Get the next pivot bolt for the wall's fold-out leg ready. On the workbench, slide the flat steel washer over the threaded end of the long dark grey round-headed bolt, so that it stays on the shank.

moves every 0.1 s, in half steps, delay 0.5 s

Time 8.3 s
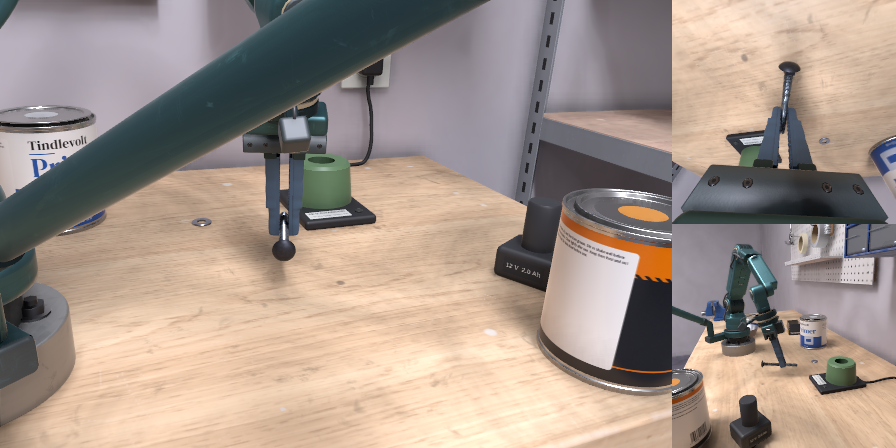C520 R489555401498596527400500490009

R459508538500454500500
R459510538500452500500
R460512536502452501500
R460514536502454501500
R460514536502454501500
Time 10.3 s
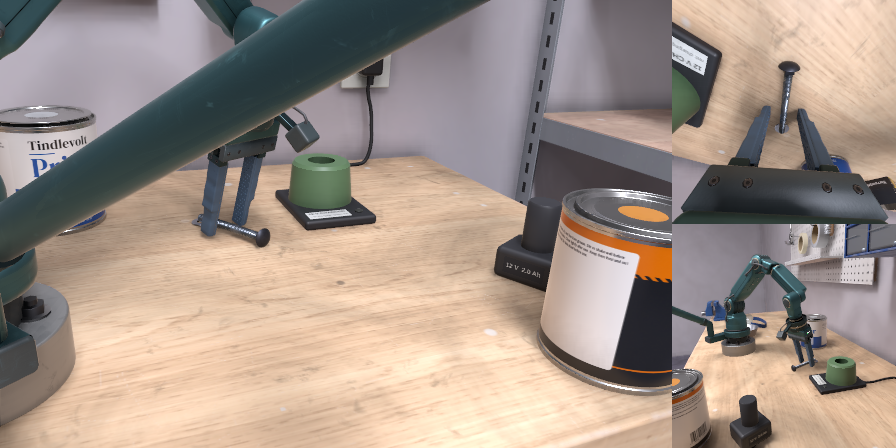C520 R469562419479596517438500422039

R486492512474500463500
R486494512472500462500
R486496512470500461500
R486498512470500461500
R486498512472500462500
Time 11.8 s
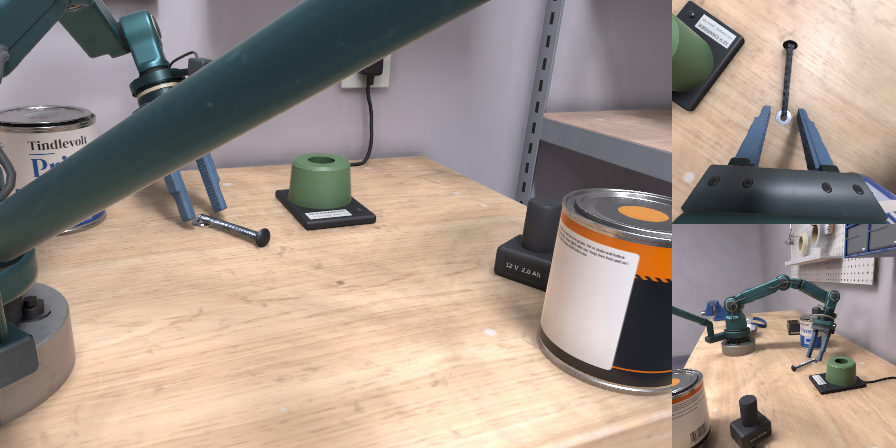C520 R462560424539587470439500421039

R500504500
R501506498
R501510498
R503510499
R502508501
R500508500
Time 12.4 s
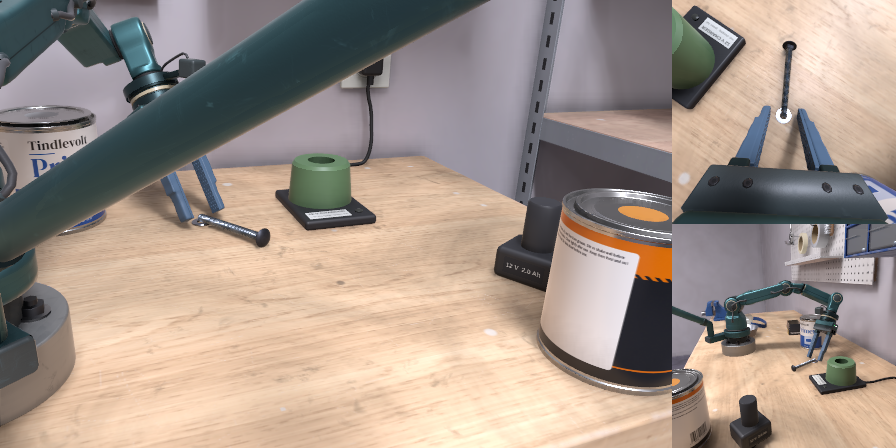C520 R461560425542585467438500421037

R500508500
R500500500
hold
hold
hold
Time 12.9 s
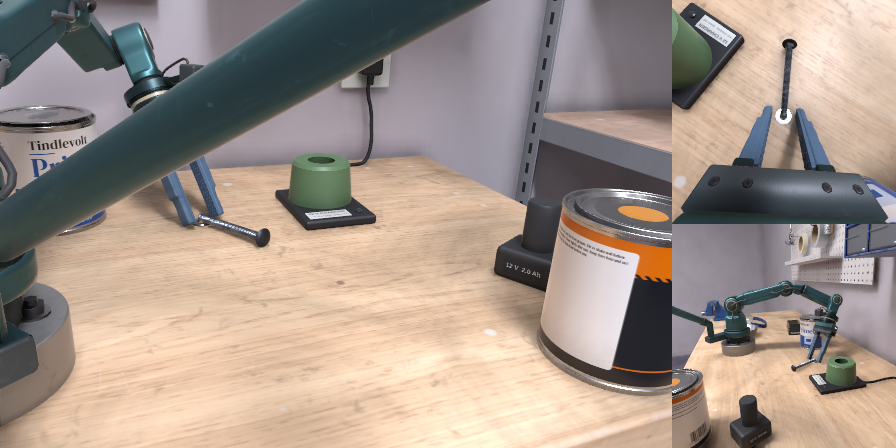C520 R461562424542585467438500421034

hold
hold
R500500500500500500466
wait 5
R500498500505500506500
R500496500511500512500
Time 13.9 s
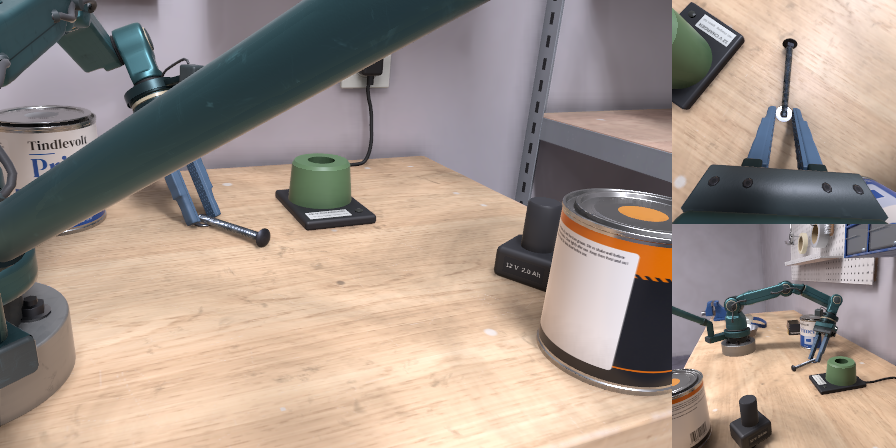C520 R461562424542585467438500421023

R500494500518500522500
R500492500524500530500
R500492500529500536500
R500494500530500539500
R500494500530500539500
R500496500530502539500
R500496500530500539500
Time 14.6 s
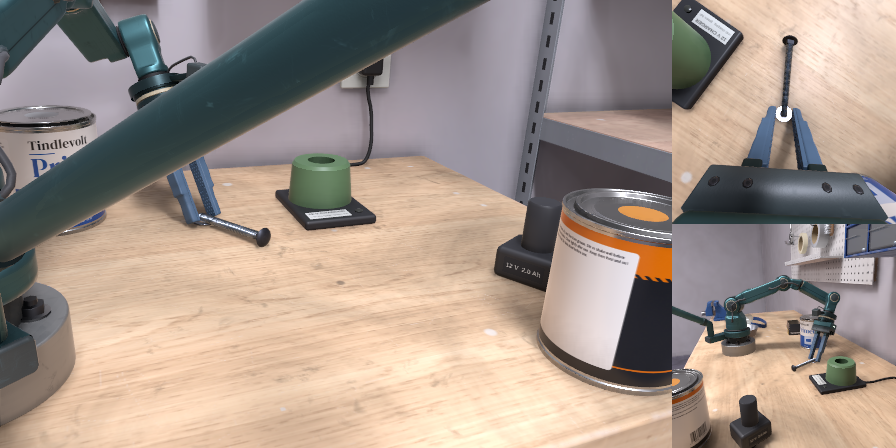C520 R461561424535590473439500421023

R500496500530500539500
R500496500530500539500
R501496498530500539500
R503498499530500539500
R503498499530500539500
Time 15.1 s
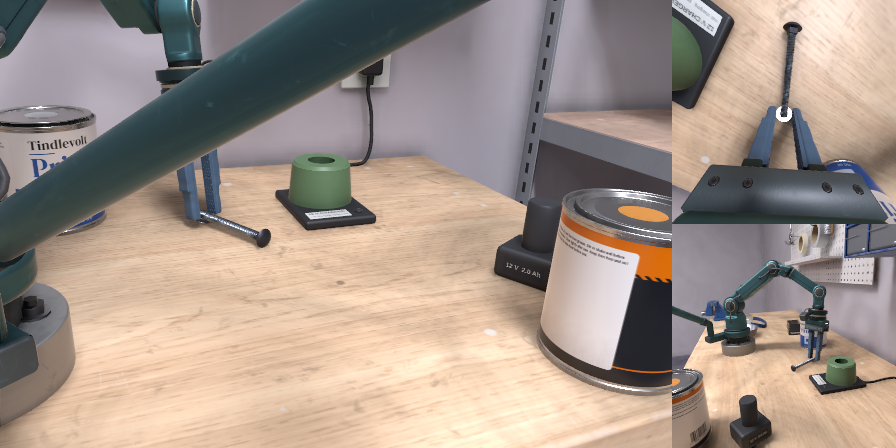C520 R461560424508600494438500421023

R503498499530500539500
R501498498530500539500
R503500499530500539500
R503500499530500539500
R504500499532500539500
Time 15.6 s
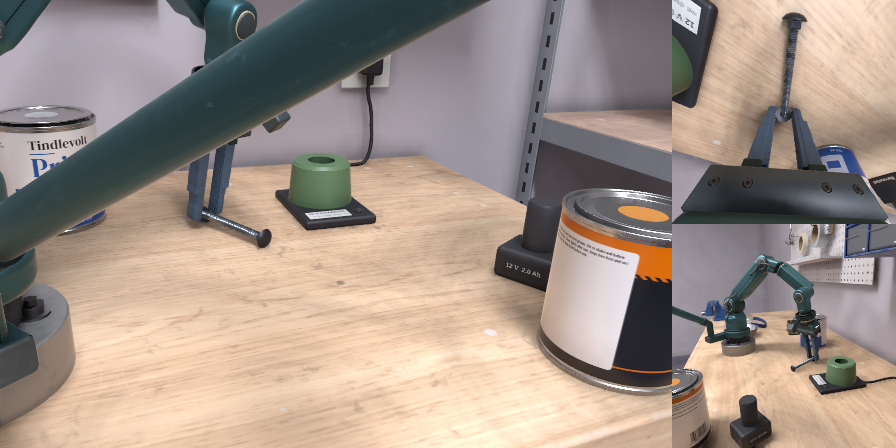C520 R462560424479596516438500421023

R504498499532500537500
R505498497532500537500
R506500495529500536500
R516502488521500525500
R525504480
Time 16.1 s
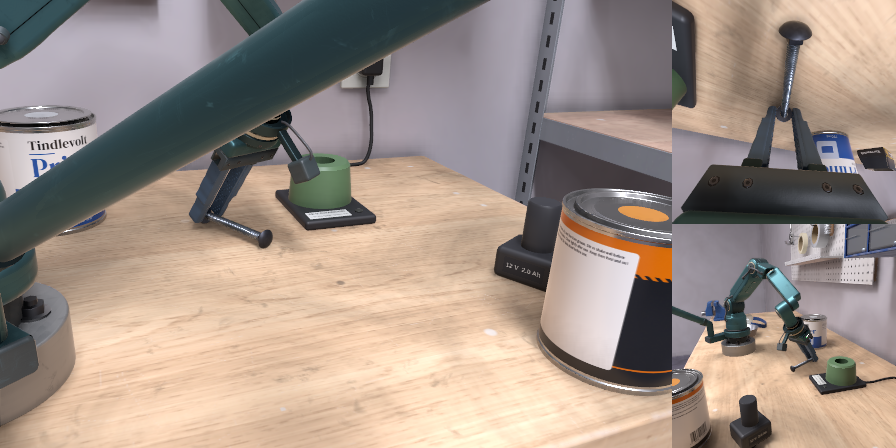C520 R462560424453581536438499422023

R522504482
hold
hold
hold
hold
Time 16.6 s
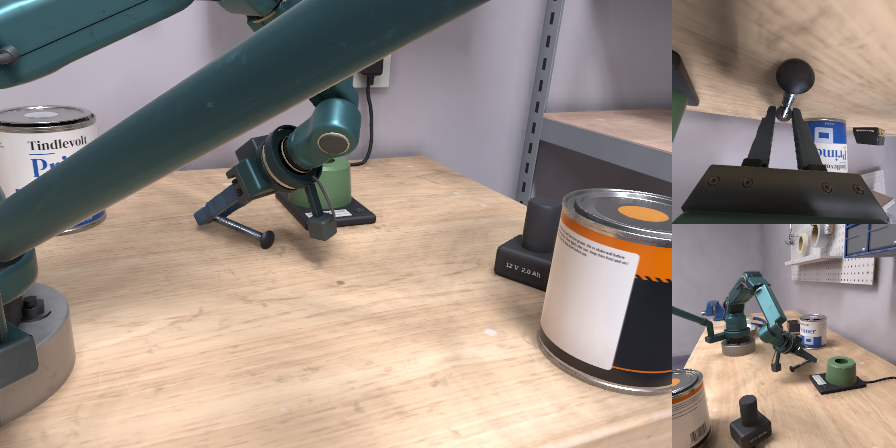C520 R464560422436558550438500422023

R500500500499500502516
hold
hold
hold
R509498492497500495500
R525494480491500489500
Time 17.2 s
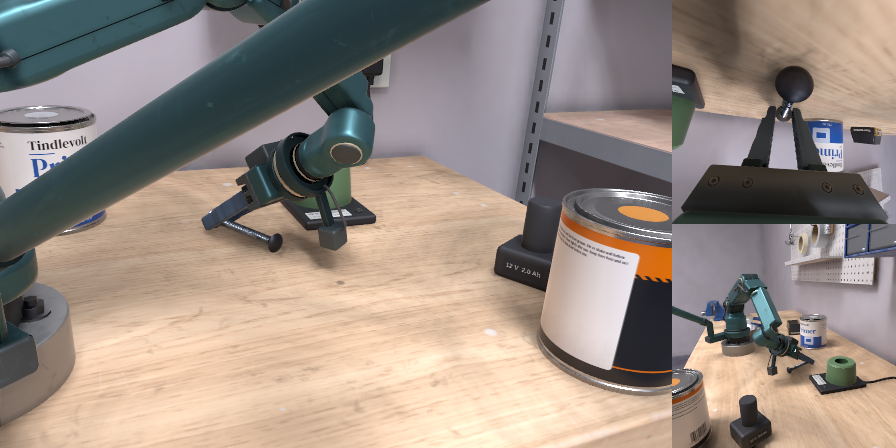C520 R466560421436558551438500421023

R544494467485500481494
R560500456480500475500
R560506454479500473495
R553510458482500476500
R539508470486500483500
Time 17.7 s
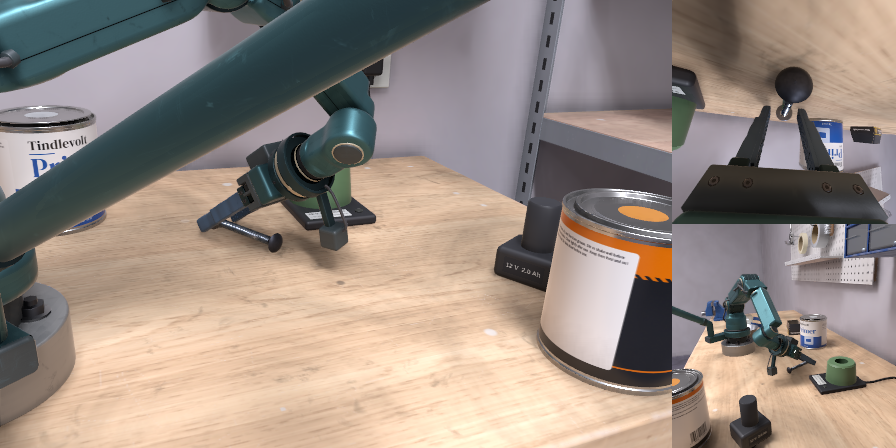C520 R467560420436558550438500421039

hold
hold
hold
R500500500500498500471
hold
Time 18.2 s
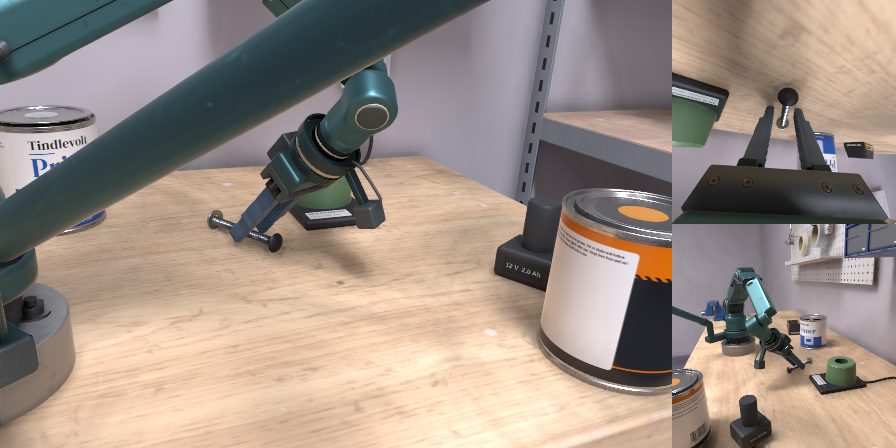C520 R479561411448575541438500422029

hold
hold
R497488501502502501500
R493462502505508506500
R491434503511516512500
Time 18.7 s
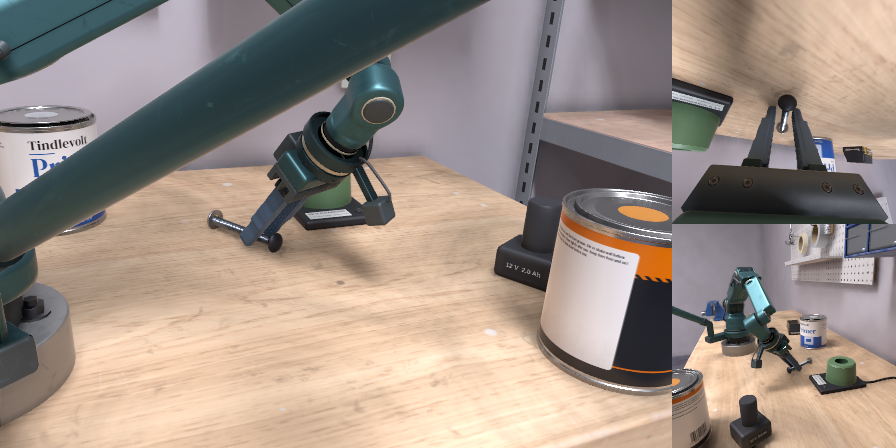C520 R480561410449576540438500421010

R494412500516526517500
R501404498519532520500
R505406497521536521500
R507418498521538519500
R509432499522538517500
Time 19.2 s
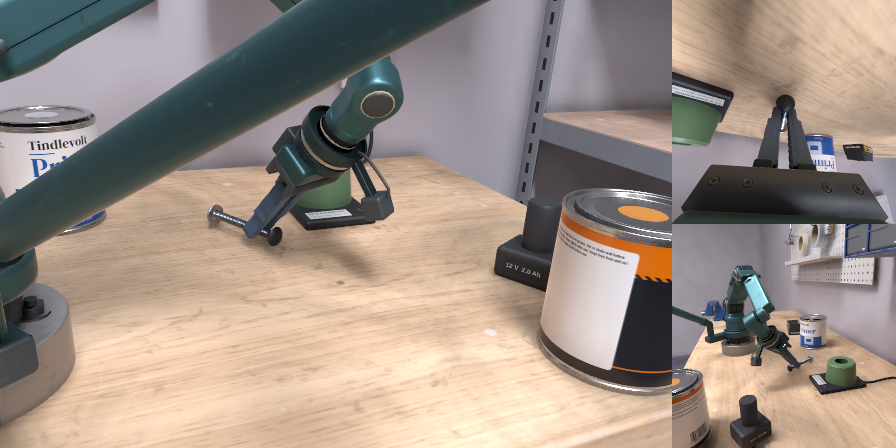C520 R479556410449574543436500424009

R512448502522538515500
R516466503525538514500
R520480504526538512500
R522492503527538513500
R524496503528536511500
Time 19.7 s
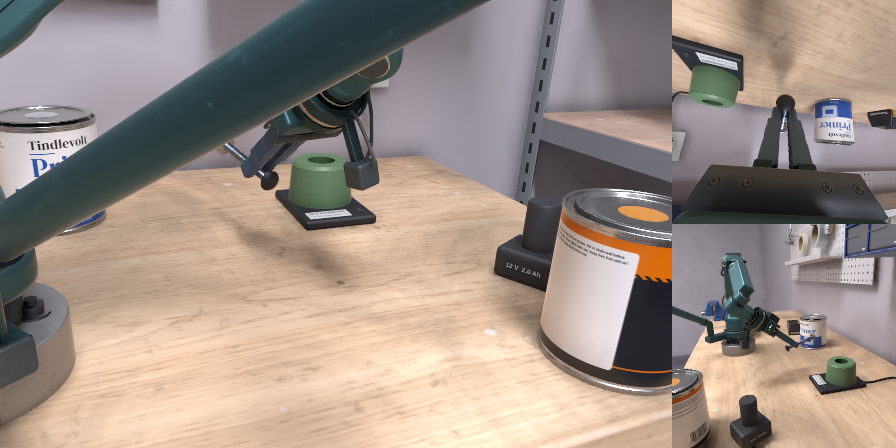C520 R479539410453561564420500440009

R528498504529536509500
R530498503527538506500
R534498504527538506500
R537500503528538504500
R541498502529538503500
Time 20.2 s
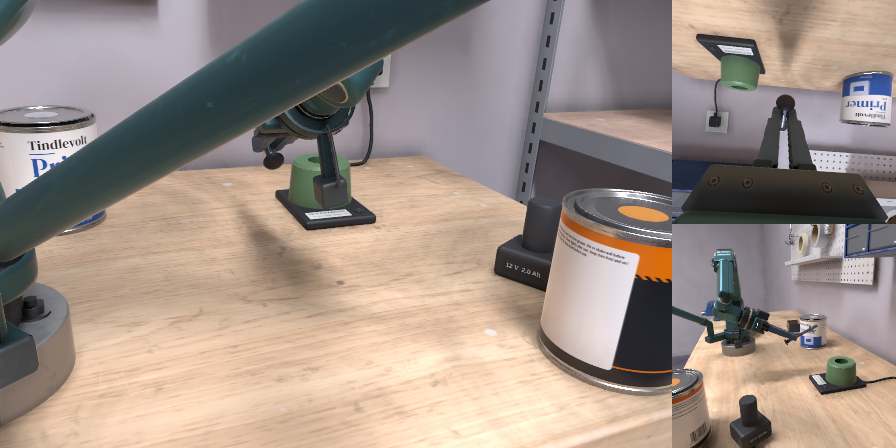C520 R483533411469543585406500465009

R535498501523532501500
R523500499515520500500
R511500499
hold
hold
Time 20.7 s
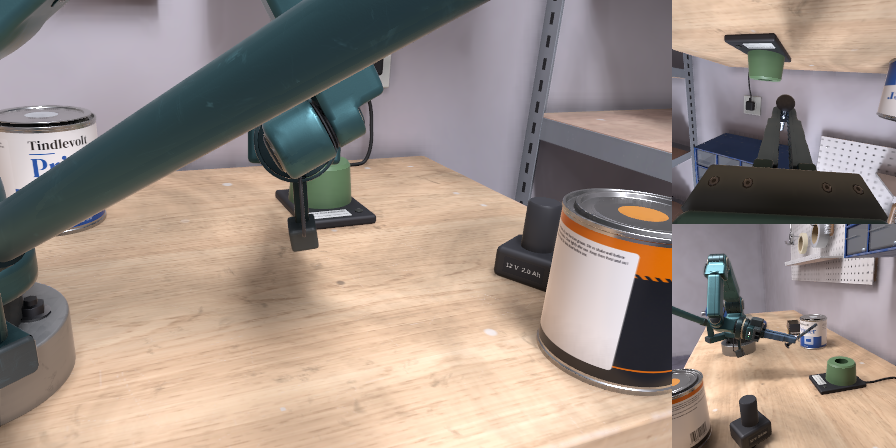C520 R490532411492522597400500492009

hold
R512500483489510501500
R524500463480522502500
R533500447472532504500
R536502444469536505500
R532502443469536507500
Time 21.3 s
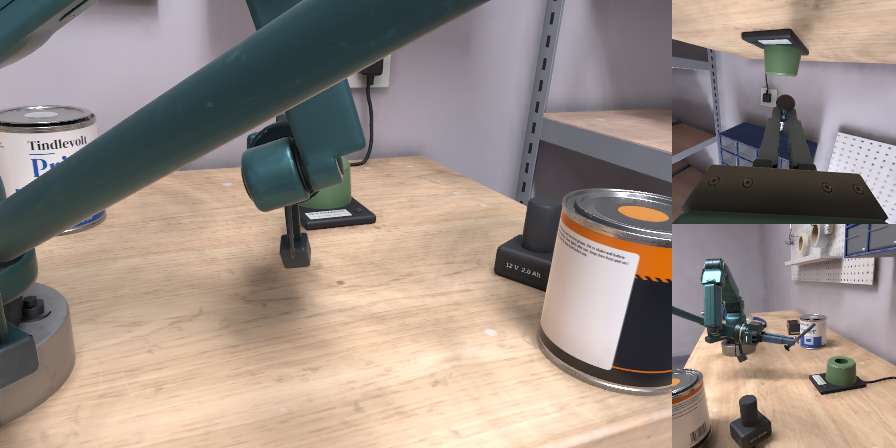C520 R494532411504514599400500504009

R530504442470536508500
R527514441470536510500
R525526441471536512500
R520540441471536514500
R518552443472536515500
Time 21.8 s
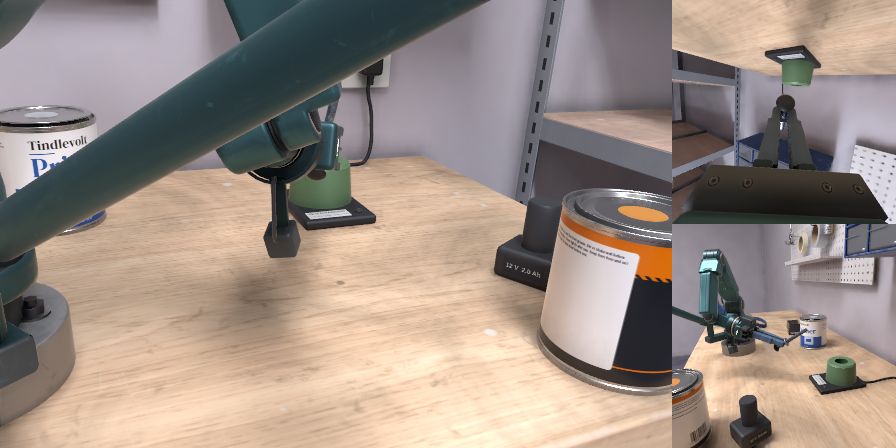C520 R499532403520530593402500521009

R515562444472538515500
R513570443474538517500
R509572444476538518500
R506570445477536520500
R504566447477536520500
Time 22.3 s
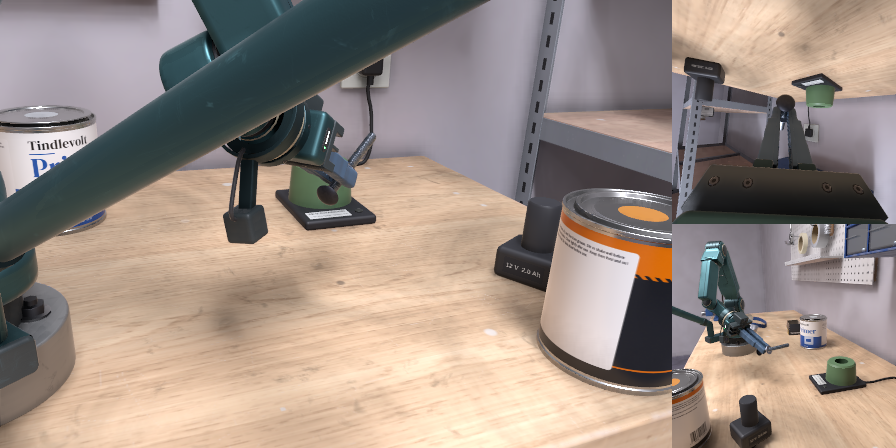C520 R505537391540551576411499546009

R503558451478536523500
R497548455478534525500
R493534462480528525500
R494520473486518517500
R498510487493510508530
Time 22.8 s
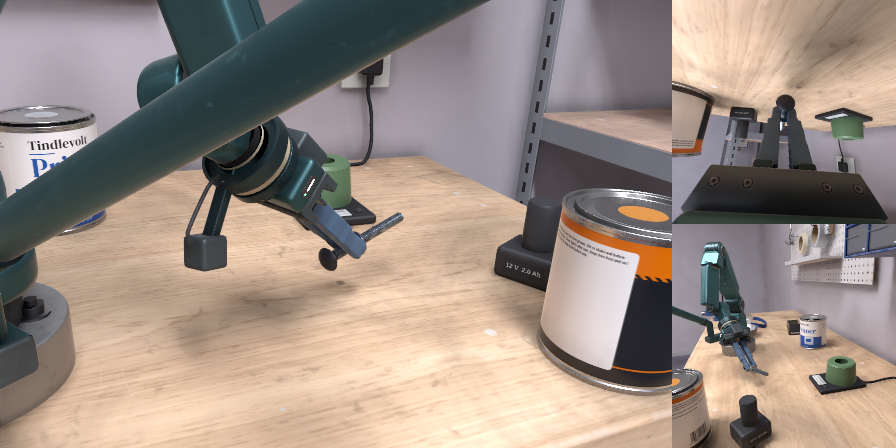C520 R507552379550569553427500569009

R499506496
hold
hold
R500498500500498500504
R496486499
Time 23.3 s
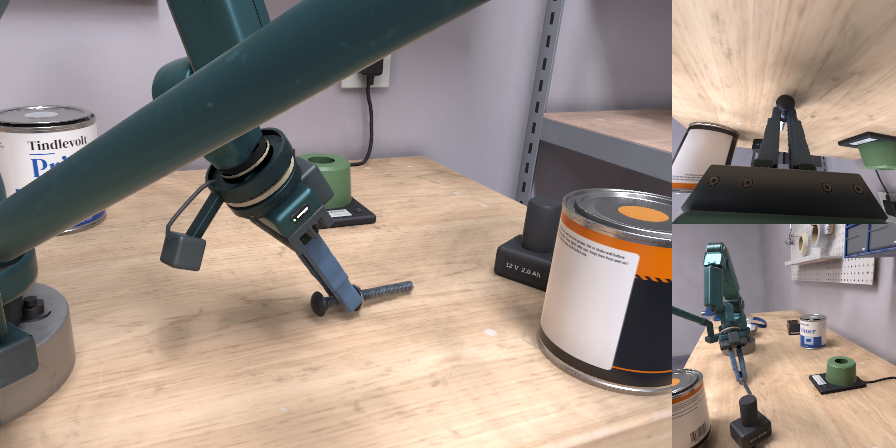C520 R506560371547582533443500582015

R494472498500500500506
R491460495500500500500
R492454493
R492450491500500500504
R492448491
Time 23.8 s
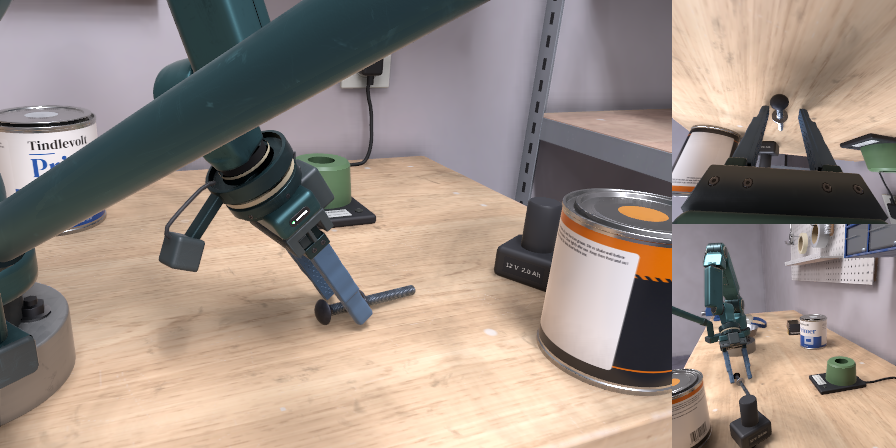C520 R506560370546583532444500583043

R492446491
R492446493
R492448493
R494450494
R494462494
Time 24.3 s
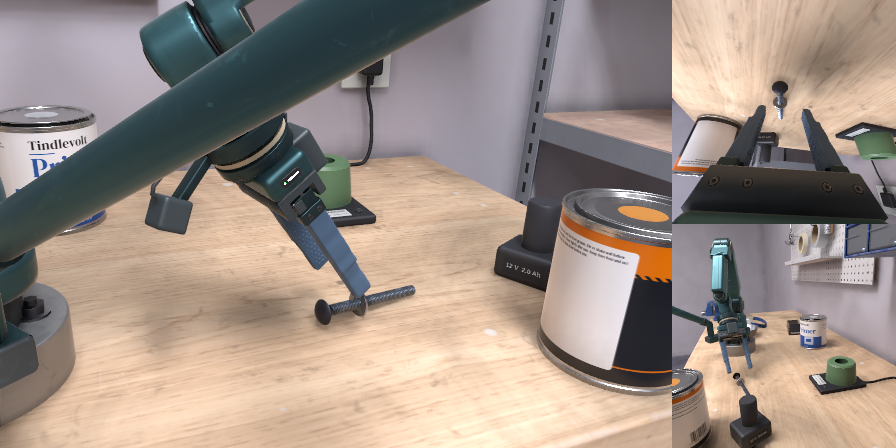C520 R504550369546583532443500582053

R495476496
hold
hold
hold
hold
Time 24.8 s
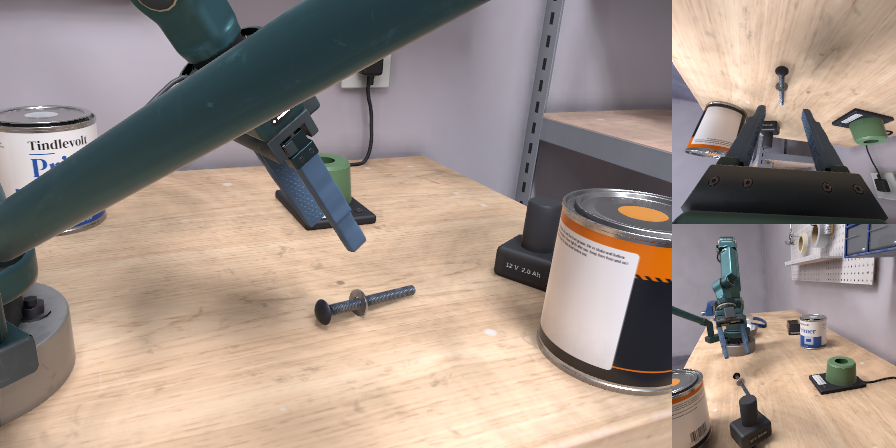C520 R503540368546582532443500582053

hold
hold
hold
hold
hold
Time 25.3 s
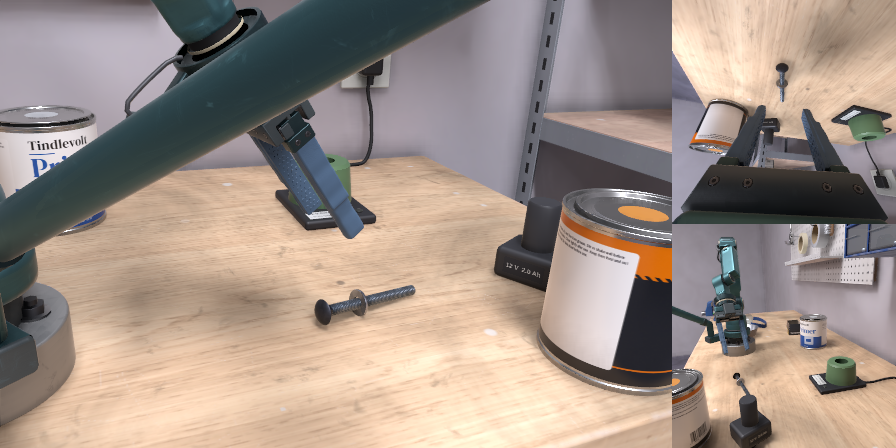C520 R502538368546583532443500582053

hold
hold
hold
hold
hold
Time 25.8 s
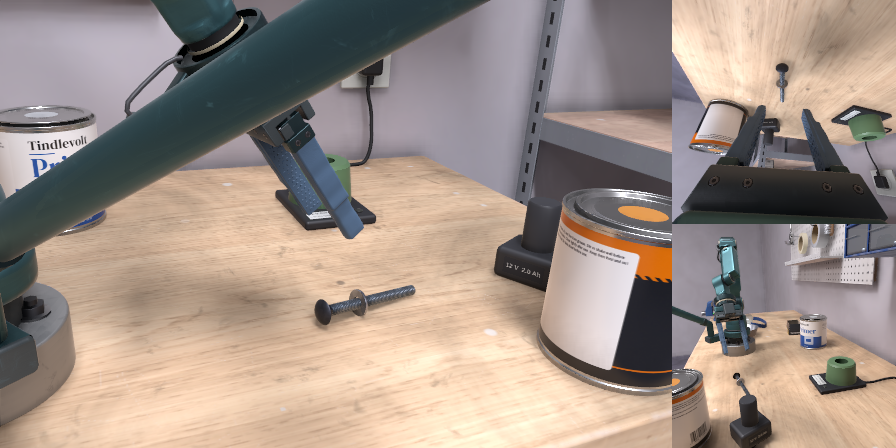C520 R502538368546583532443500582053

done
